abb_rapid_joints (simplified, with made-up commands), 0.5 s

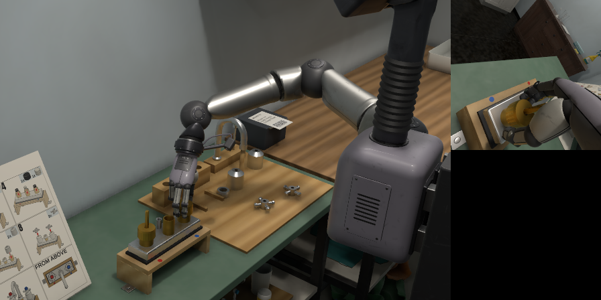R joints 100 36 68 92 -48 -56 -67, 467 -9 123, 0 -2 -100, -26 97 -2, 47, tips 13 9 105, 20 68 105, 5 69 105, -8 34 55. Torso joints 772. Base. Camera -210 1127 928, 41 -79 -45, -87 -49 7
MoveAbsJ [100.1,36.2,68.4,91.7,-48.0,-55.6,-67.0], v10, fine, tool0;
g_MoveTo 46.6;
Set_thumb [12.9,9.4,104.6];
Set_index [20.4,68.3,105.2];
Set_middle [5.0,68.9,105.1];
Set_ring [-8.4,33.9,55.3];
Set_torso [772.0];
Set_base [0.0,0.0,0.0];

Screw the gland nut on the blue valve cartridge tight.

MoveAbsJ [108.7,27.3,54.0,85.1,-28.7,-59.3,-90.0], v150, fine, tool0;
g_MoveTo 47.1;
Set_thumb [12.8,8.7,104.6];
Set_index [20.4,68.5,105.2];
Set_middle [5.0,68.5,105.1];
Set_ring [-8.4,34.0,55.3];
Set_base [0.1,0.0,0.0];
